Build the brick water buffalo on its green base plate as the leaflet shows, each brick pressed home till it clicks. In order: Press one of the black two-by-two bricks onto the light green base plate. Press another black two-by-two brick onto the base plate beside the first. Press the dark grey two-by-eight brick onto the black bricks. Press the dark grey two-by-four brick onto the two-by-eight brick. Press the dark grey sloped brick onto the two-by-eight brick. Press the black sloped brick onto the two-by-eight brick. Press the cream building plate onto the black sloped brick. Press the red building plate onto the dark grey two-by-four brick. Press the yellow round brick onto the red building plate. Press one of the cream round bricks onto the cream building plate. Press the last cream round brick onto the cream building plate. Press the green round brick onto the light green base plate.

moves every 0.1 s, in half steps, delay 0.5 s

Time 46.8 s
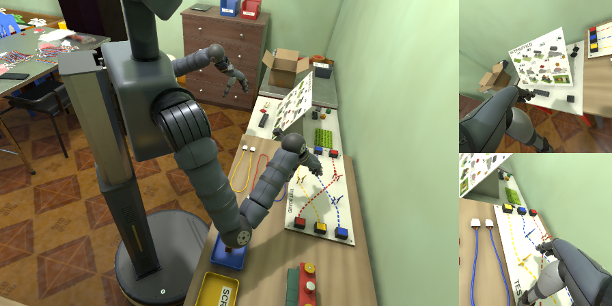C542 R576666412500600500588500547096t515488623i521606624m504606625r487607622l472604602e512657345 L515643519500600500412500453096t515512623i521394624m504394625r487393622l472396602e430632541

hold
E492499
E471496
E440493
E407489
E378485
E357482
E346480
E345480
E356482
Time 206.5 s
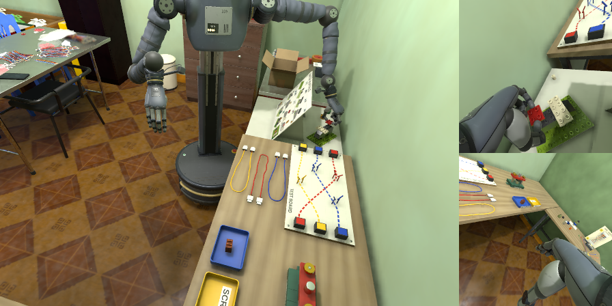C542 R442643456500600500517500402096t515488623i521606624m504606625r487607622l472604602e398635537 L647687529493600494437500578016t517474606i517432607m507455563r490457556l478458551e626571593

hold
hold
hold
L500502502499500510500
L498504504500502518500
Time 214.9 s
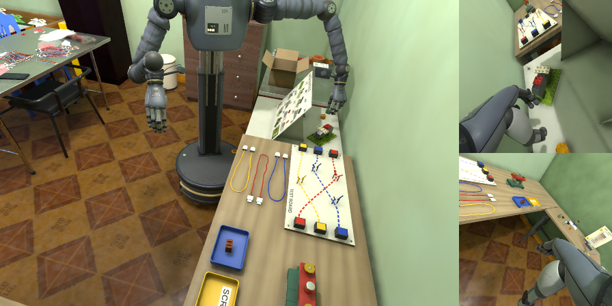C542 R442643456500600500517500402096t515488623i521606624m504606625r487607622l472604602e398635537 L658683563499600509513491599045t515482624i523423625m506422625r490460565l479461559e625568599

L489516513497520492500e498514502
L492518505500514496500
L496514502500510498500
L498510500500506498500
L498506500
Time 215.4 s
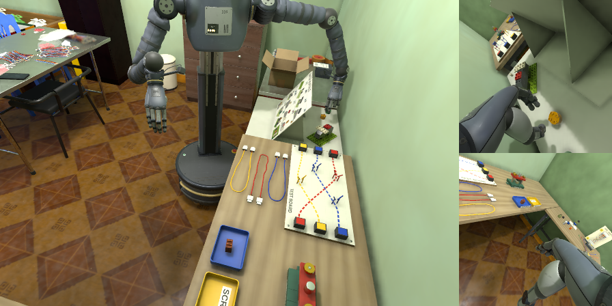C542 R442644456500600500517500402096t515488623i521606624m504606625r487607622l472604602e398635537 L661688575512599502546492588036t515478624i523427625m506426625r490460565l478461559e626573593

hold
hold
hold
L502514500
L502528500
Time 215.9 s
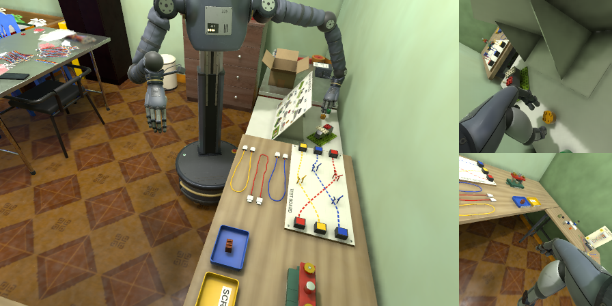C542 R442643456500600500517500402096t515488623i521606624m504606625r487607622l472604602e398635537 L659692576516599499557491582043t515482625i523425626m506424626r490460566l479461560e626577592

L502538502
L502540502
L500534500
L500524500
L500514500
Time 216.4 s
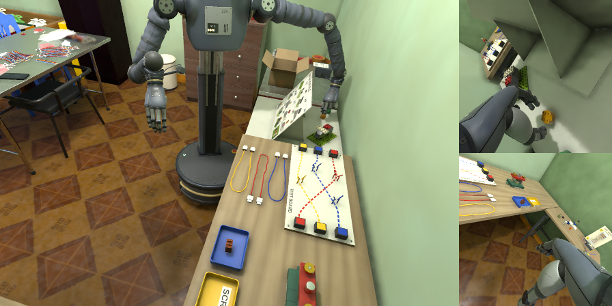C542 R442643456500600500517500402096t515488623i521606624m504606625r487607622l472604602e398635537 L659695576516599499557491582043t515482625i523425626m506424626r490460566l479461560e626578592

L500510500
hold
hold
hold
Lt500494500i500505500m500505500
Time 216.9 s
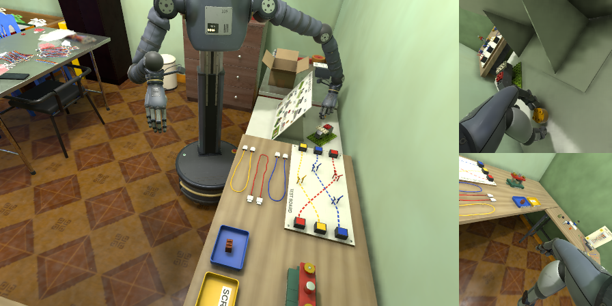C542 R442643456500600500517500402096t515488623i521606624m504606625r487607622l472604602e398635537 L659703577516599499557491582043t515482625i523425626m506424626r490460566l479461560e623589588

Lt500487500i500513500m500513500
Lt500490500i500510500m500510500
Lt500494499i500504499m500503499l500500499
Lt501488497i499505498m500502498r500500497l500500497
Lt502483495i499507497m500505497l501500497
Li499509497r500500497
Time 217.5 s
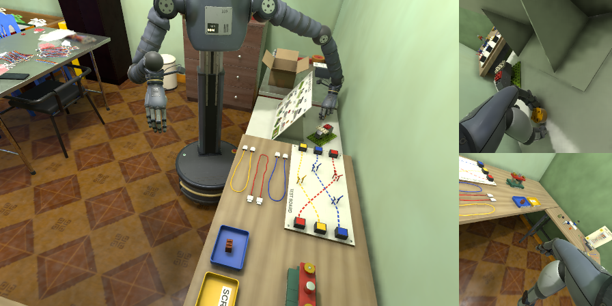C542 R442643456500600500517500402096t515488623i521606624m504606625r487607622l472604602e398635537 L659704577516599499557491582032t515476625i523430626m506430626r490460566l479461560e623591588

Lt501484496i499511498m500508498r500500497l501499498
Lt501485496i499511498l501499498
Lr500500497l500500498
Lr500500497l500500498
L500498500
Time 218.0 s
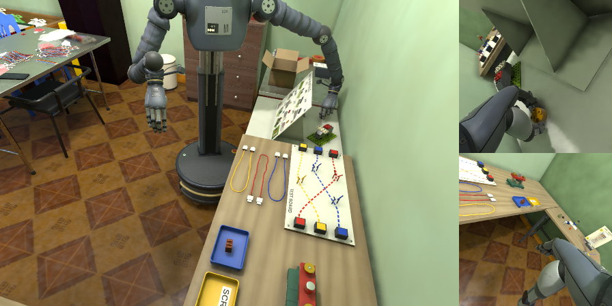C542 R442643456500600500517500402096t515488623i521606624m504606625r487607622l472604602e398635537 L659704577516599499557491582025t515472624i524431625m506433625r490460563l479461557e623591588

L500482500m500507497r500499497l500499498
L500460500500498500500
L500432498500494500500
L498410498500488500500t502484495r499499499l500499499
L498392496500480500500
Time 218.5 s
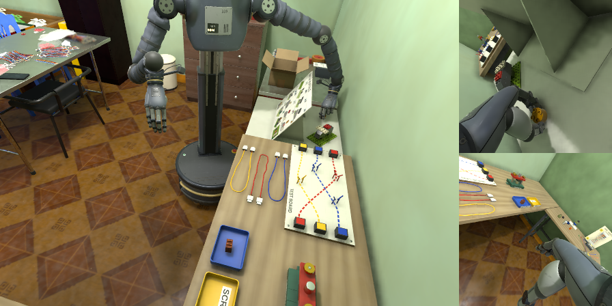C542 R442643456500600500517500402096t515488623i521606624m504606625r487607622l472604602e398635537 L659704577516599499557491582025t515472624i524432626m506434625r490460559l479460554e623591588

L497382490498472500500
L496384482498464502500r500498499l500500499
L493396475500456502500
L490416465500452502500
L488436459500450500500
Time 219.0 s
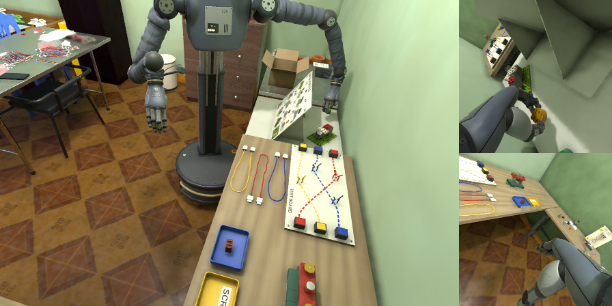C542 R442643456500600500517500402096t515488623i521606624m504606625r487607622l472604602e398635537 L659685576517599501549490587025t515473624i524432626m507434625r490458557l478458552e626568598

L487456455498450500500
L487468453498450500500
L487476449500450502500t503484496i498510497m499506498
L487482447500450502500
L486488445500450500500
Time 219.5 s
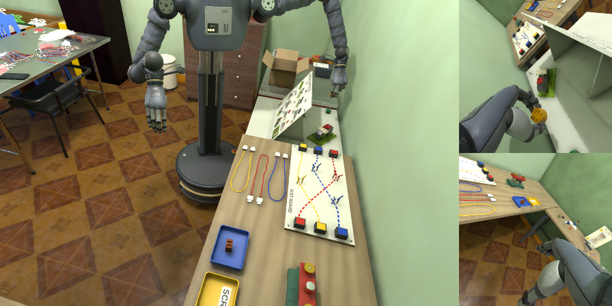C542 R442643456500600500517500402096t515488623i521606624m504606625r487607622l472604602e398635537 L658661570515599506516491598025t515473624i524432626m507434625r490457556l478458551e620547610

L486494445500450498500
L486498445500450500500
L488500445500450500500
L487506447500450500500
L487510449500452498500
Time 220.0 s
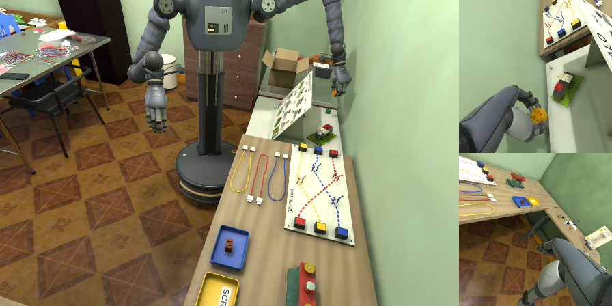C542 R442643456500600500517500402096t515488623i521606624m504606625r487607622l472604602e398635537 L654654557510599512470491595025t516473624i524432626m506434625r490457556l478458551e617538611

L489516451500452498500
L489522455500450500500
L492530461500450500500
L493542467500450498500
L495560472500450498500
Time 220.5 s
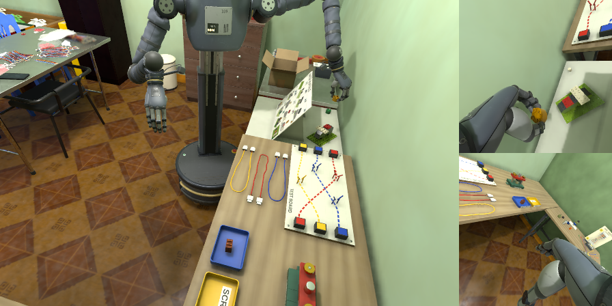C542 R442643456500600500517500402096t515488623i521606624m504606625r487607622l472604602e398635537 L650654543503599515431491571025t516473624i524432626m506434625r490457556l478458551e620545609

L496576480500454500500
L497582488502464500500
L500576496502476500500
L500560500500488500500
L500542502
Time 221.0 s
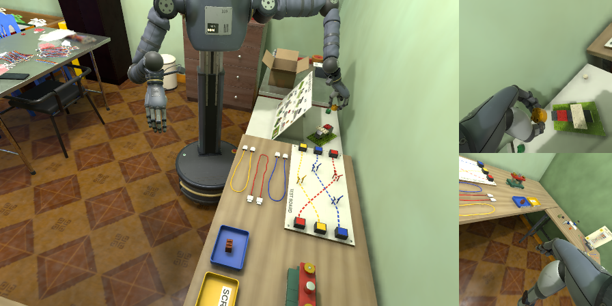C542 R442643456500600500517500402096t515488623i521606624m504606625r487607622l472604602e398635537 L647664531496599515405492529025t516473624i524432626m506434625r490457556l478458551e626565596

L500524500500498498500
L498514500
L498506500500500500500
hold
hold
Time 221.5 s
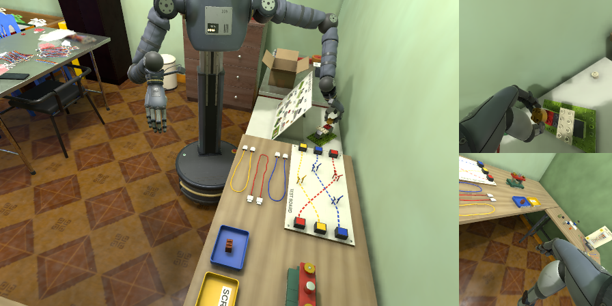C542 R442643456500600500517500402096t515488623i521606624m504606625r487607622l472604602e398635537 L647682530493599514401491509025t516473624i524432626m506434625r490457556l478458551e626579586

L500500500t501484496
hold
hold
L498500500498502498500
L496502500498504498500
L498504502
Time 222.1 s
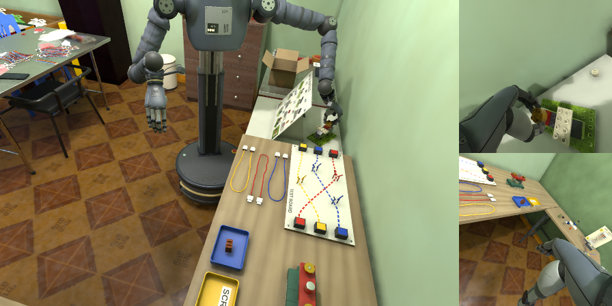C542 R442643456500600500517500402096t515488623i521606624m504606625r487607622l472604602e398635537 L647684530493599514401492509025t516473624i524432626m506434625r490457556l478458551e626580585

L500504502
L502504504
L502504504
hold
L500502500
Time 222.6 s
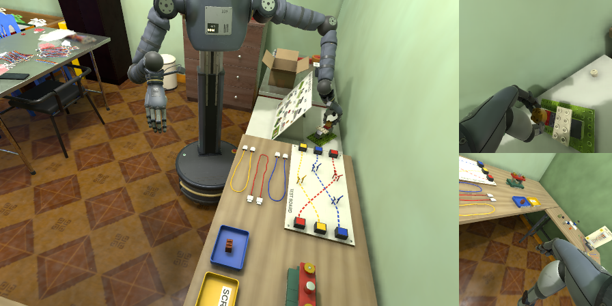C542 R442643456500600500517500402096t515488623i521606624m504606625r487607622l472604602e398635537 L646685530494599513401493511025t515473624i524432626m506434625r490457556l478458551e626580586

hold
L498502498
hold
hold
hold
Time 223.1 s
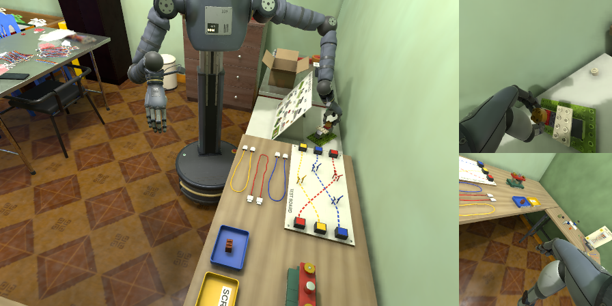C542 R442643456500600500517500402096t515488623i521606624m504606625r487607622l472604602e398635537 L647685530494599513401493511025t515473624i524432626m506434625r490457556l478458551e626580586

Lt502475492i498515496m500509497r500500501l501500501
L500502500t503467487i497519494m500513495
L500506500i497520493
L500510500t504467486m500514494r500500499
L500512500i498521493l500500499
L500516500
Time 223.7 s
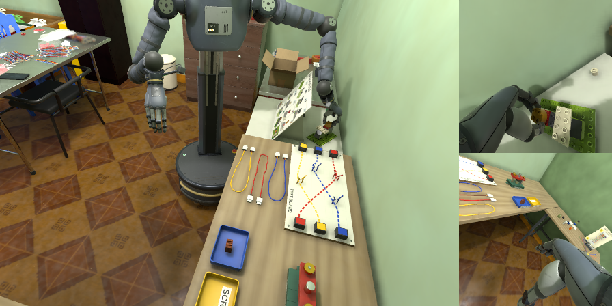C542 R442643456500600500517500402096t515488623i521606624m504606625r487607622l472604602e398635537 L646686530494599513401493511024t515472624i524432626m506434625r490457556l478458551e626580585

L500520500
L500520500
hold
hold
hold
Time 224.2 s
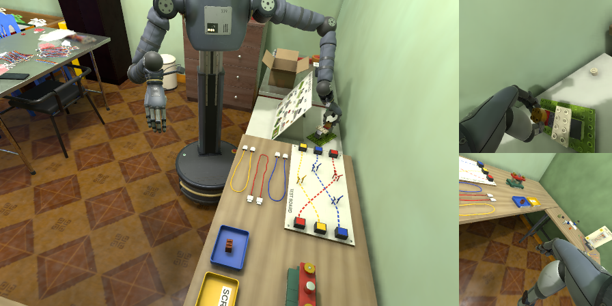C542 R441643456500600500517500402096t515488623i521606624m504606625r487607622l472604602e398635537 L646686530495599513401493510023t515472624i524433625m506434625r490457556l478458551e626581585

Li498518494m500514494
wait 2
L500512500t503471490i497515496m500512496
L498508500t503474491i497513496m500510496
L500504500t502476493i498512497m500509497
L500502500t502483496i499509498m500507498
Lt500494498i500503499m500502499
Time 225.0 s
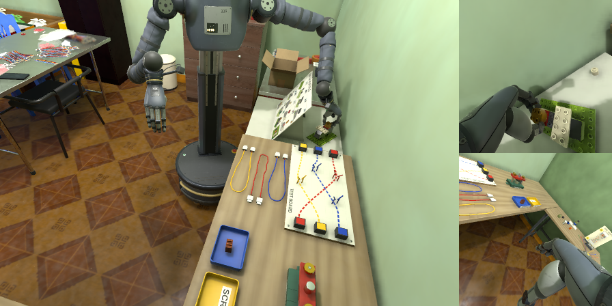C542 R441643456500600500517500402096t515488623i521606624m504606625r487607622l472604602e398635537 L647687530495599513401494510023t515472624i525433625m506435624r490457556l478458551e625582585

Lt500501500i500499500m500499500
Lt500502500i500498500m500498500
Lt500503500i500497500m500497500
Lt500503500i500496500m500496500
Lt500505500i500495500m500494500r500502504l500501503
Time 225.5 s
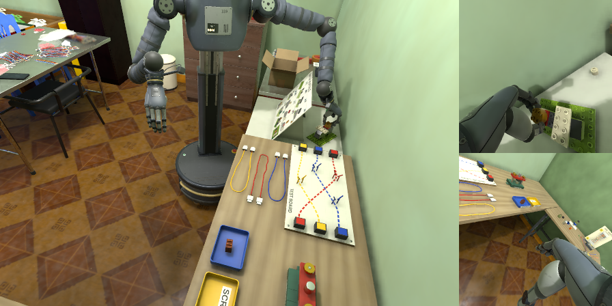C542 R442643456500600500517500402096t515488623i521606624m504606625r487607622l472604602e398635537 L647687530494599513401493510025t515473625i524433626m506434625r490457556l478458551e626581585

Lt500503500i500498500m500497500
Lr500502507l501502506
Ll500501503
Lr500500504
Lr500500502l500500502
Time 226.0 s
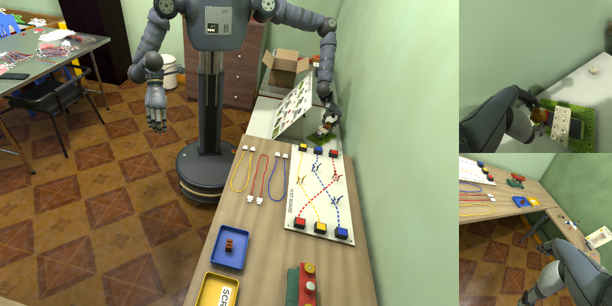C542 R442643456500600500517500402096t515488623i521606624m504606625r487607622l472604602e398635537 L646687530494599513401493511033t515477624i524428626m506430625r490457556l478459551e626581585

Lr500500502
Lr500500502
Ll501500502
L500496500
L500480500
L500464500500502500500
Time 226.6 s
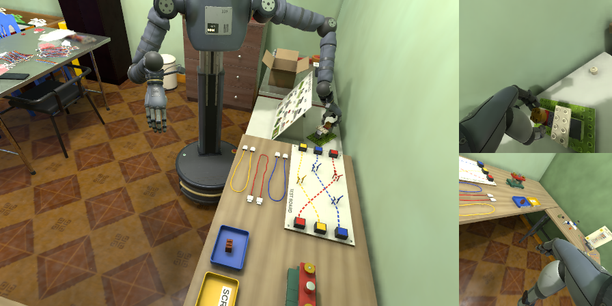C542 R442643456500600500517500402096t515488623i521606624m504606625r487607622l472604602e398635537 L647687530494599513401493511037t515479624i524427626m506428625r490460565l478461558e626581585

L500462502498508500500
L501468506498518500500t500496500i499505500m500503500
L505476514498532502500t500495500i499506500m500504500
L508482517498542504500t500495500i500506500m500504501
L508486521496548504500t500499500i500501500m500499500
L508486523496550504500t500495499i500503499m500502499r500500499
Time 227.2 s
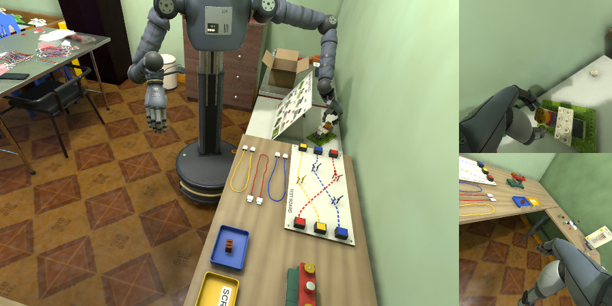C542 R442643456500600500517500402096t515488623i521606624m504606625r487607622l472604602e398635537 L647681530494599513401493513037t515479624i524427626m506428625r490459566l479461559e626577588

L509488525496548504500t500498500i500501500m500503500r500501500
L509488527496548504500t500496499i500503499m500503499
L509490529496548504500t501492498i499505499m500504499r500500498l500500498
L507492531496550504500t500501500i500499500m500500501r500499500l500501500
L507496531496550504500m500499501r500500501l500500501
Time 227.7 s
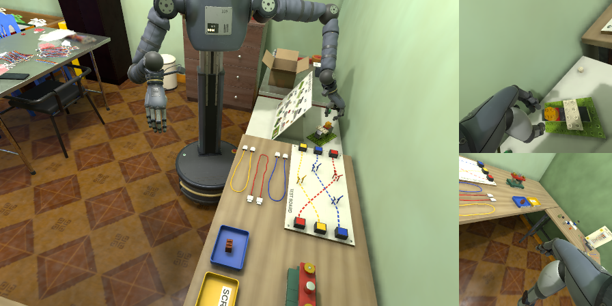C542 R442643456500600500517500402096t515488623i521606624m504606625r487607622l472604602e398635537 L648676535496599512413491549027t515474624i524433625m506431625r490459566l479461559e626566595

L507496533497548506500m500499501
L506498536497548506500t500502501
L504500542497548506500
L503502544497548506500
L501504546499548506500
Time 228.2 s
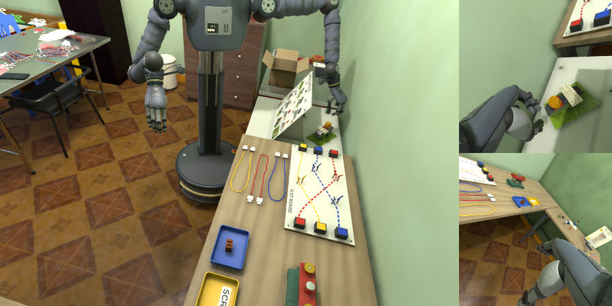C542 R442643456500600500517500402096t515488623i521606624m504606625r487607622l472604602e398635537 L651674543498599511444490582021t515471624i523435625m506434625r490460566l479461559e625558600

L499508550499548506500
L500512554497548508500
L496514557497548508500
L492518563499548508500
L487524572499548510500
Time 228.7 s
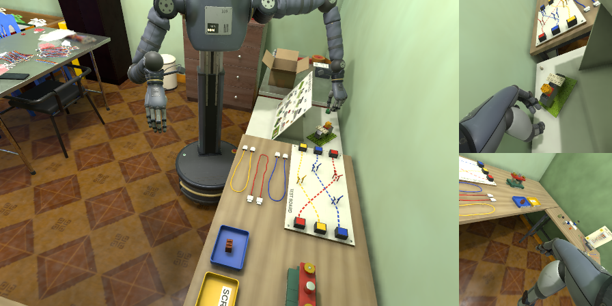C542 R442643456500600500517500402096t515488623i521606624m504606625r487607622l472604602e398635537 L652674552498600510481490598024t515473624i524434625m506434625r490460566l479461560e624558605

L484528576497548512500
L476532581497548512500
L469534586497550510500
L461536588497550512500
L453536587499548512500
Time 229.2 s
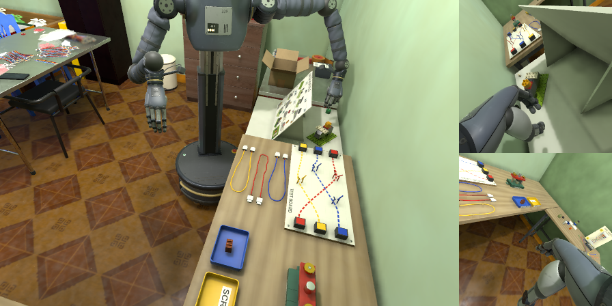C542 R442643456500600500517500402096t515488623i521606624m504606625r487607622l472604602e398635537 L651678568495599509526492596024t515473625i524434625m506434625r490460566l479461560e624561604

L448532580499548510500e495538490
L445526570499548510500
L446518558501548508500
L452512541501548506500
L463506528500542504500
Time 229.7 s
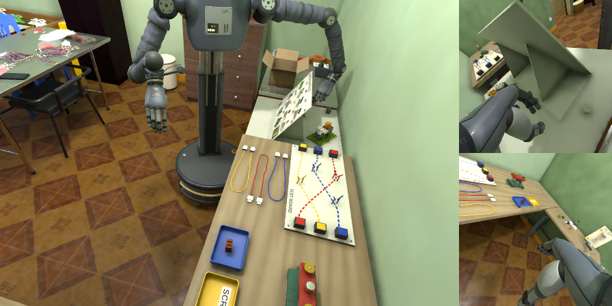C542 R442643456500600500517500402096t515488623i521606624m504606625r487607622l472604602e398635537 L643687590489599510566500575024t515473625i524434625m506434625r490460566l479461560e626573595

L474504517502534504500
L485500510502524502500
L490500505502516502500
L496500502502510502500
L498502500500506502500
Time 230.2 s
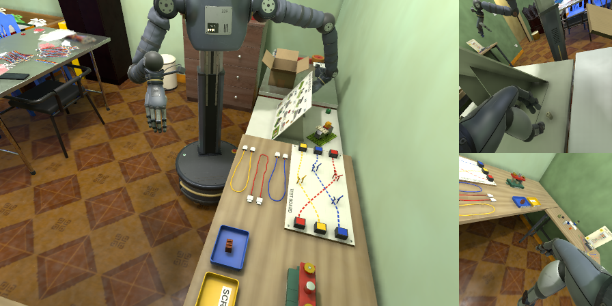C542 R442643456500600500517500402096t515488623i521606624m504606625r487607622l472604602e398635537 L629692606487598515592506540024t515473625i524434625m506434625r490460566l479461560e625579593

hold
hold
hold
L498514500
L500528498
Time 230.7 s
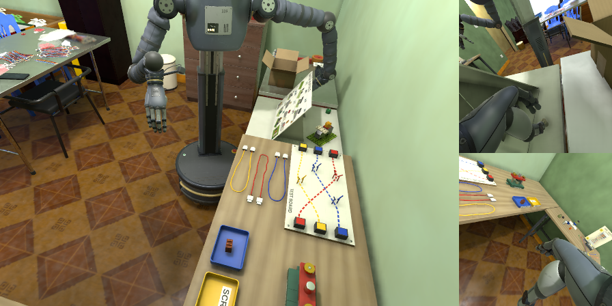C542 R442643456500600500517500402096t515488623i521606624m504606625r487607622l472604602e398635537 L626693608488598519597507523024t515473625i524434625m506434625r490460566l479461560e626577593

L500538498
L502540500
L500534500
L500524500
L500514500500500498500
L500510500
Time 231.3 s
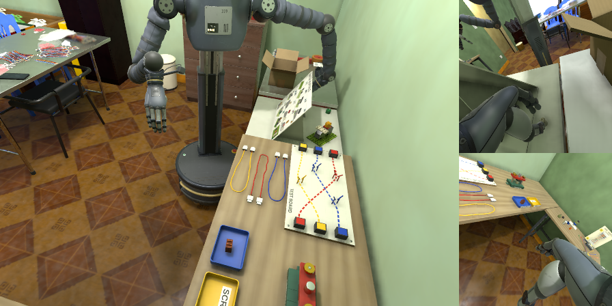C542 R442643456500600500517500402096t515488623i521606624m504606625r487607622l472604602e398635537 L626696608488598519597507522024t515473625i524434625m506434625r490460566l479461560e625583591

hold
hold
hold
Lt500494500i500504500m500505500
hold
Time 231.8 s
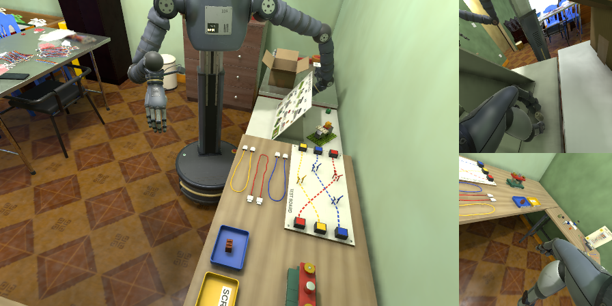C542 R442643456500600500517500402096t515488623i521606624m504606625r487607622l472604602e398635537 L626703608489598519597507522024t515473625i524434625m506434625r490460566l479461560e623590589

Li500504500m500505500
Lt500495500i500504500m500505500
Lt500495500i500504500m500505500
Lt500495500i500504500m500505500
Lt500497499i500501500m500502499
Lt500493497i499502499m500503498r500499498l500500498
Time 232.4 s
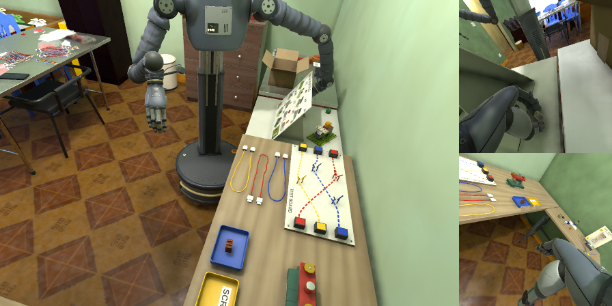C542 R442643456500600500517500402096t515488623i521606624m504606625r487607622l472604602e398635537 L626704608489598519597507522015t515468625i524437625m506438625r490460566l479461560e623590589

Lt501489496i499504498m500505497r500500497
Lt501488496i499505498l501500497
Li499506498m499506497r500500497
Lr500500497l501499497
Lr500500497
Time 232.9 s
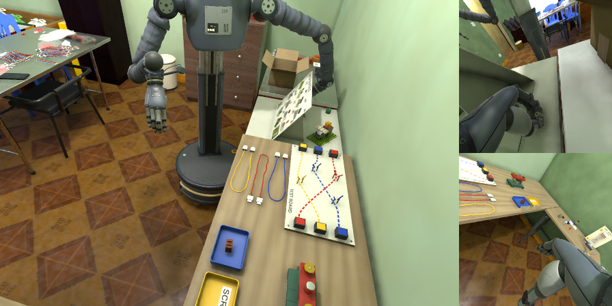C542 R442643456500600500517500402096t515488623i521606624m504606625r487607622l472604602e398635537 L626704608489598519597507522010t515465625i524440626m506442626r490460566l479461560e623590589

Lm500505498r500500497l500500498
Lr500500497l500500498
L500492500
L502480500500504500500r499499498l500499498
L512470497502512502500
